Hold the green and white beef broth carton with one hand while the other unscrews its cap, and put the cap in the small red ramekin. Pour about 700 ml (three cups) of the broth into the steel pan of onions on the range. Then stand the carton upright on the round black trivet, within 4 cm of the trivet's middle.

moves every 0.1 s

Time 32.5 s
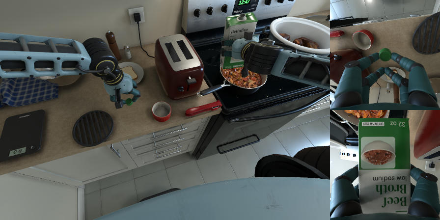C558 R570594384506542591402519498080t519451631i519547631m481547631r481451632e618552279 L467616338509597523402512485020t519519631i519482631m481495630r481505630e412528277

R560518507500509487500 L532518507503504499500t500479491i499531483m500528481r500473481
R560518507500509487500 L536521509504505499500t499476489i500536479m500531477r500469477
R560518507499508487500 L540524510504506499500t499473487i500539474m500535472r500465472
R559517507499508487500 L543529511505506499500t500471484i500543469m500538467r500462467
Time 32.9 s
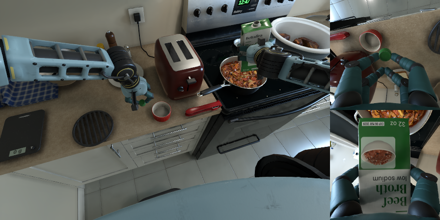C558 R591601387521540589406533507080t519451631i519547631m481547631r481451632e619553276 L479623342510596526401513491019t518518630i519482630m481495630r481504630e421534283

R559517507499508486500 L543533511505506499500t500468482i500545465m500540463r500460462
R558517506499508486500 L540538510505506499500
R555515506498507487500 L531540507t500469483i500546465
R550513505498507489500e497499507 L519540503503503499500e522538505
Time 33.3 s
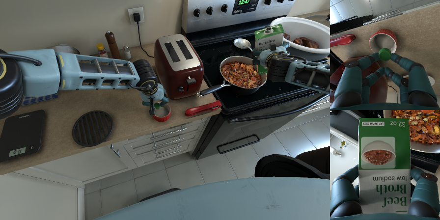C558 R611608390535537586413547515080t519451631i519547631m481547631r481451632e618554278 L492635346513595529401514498018t518517630i519482630m481495630r481504630e433544287

R542510503498506490500e495499513 L508536500e512536502
R533507502499505492500 L501529498e504534500
R522503500499503494500 L498520497e501526499
R511500499 L497511497
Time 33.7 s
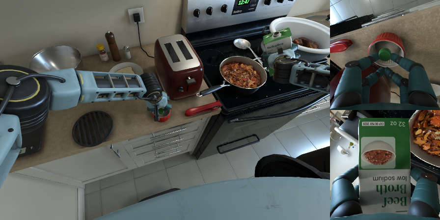C558 R625612392543535583419556518080t519452631i519547631m481547631r481451632e616554281 L494646346514595530401515499018t518517630i519482630m481495630r481504630e435555287

Lt501474486i500541472m500536470r500465470
L499500498501500500500t500479491i500534480m500530479r500471479
Lt500485495i500527487m500522486r500478486
Lt500486495i500525488m500521487r500480487
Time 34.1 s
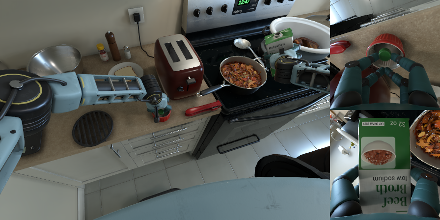C558 R626612392544535583420557518080t519452631i519547631m481547631r481451632e616554281 L495647346514594530401515499019t518518630i519482630m481495630r481504630e435557287

hold
hold
L498498497
L497498496
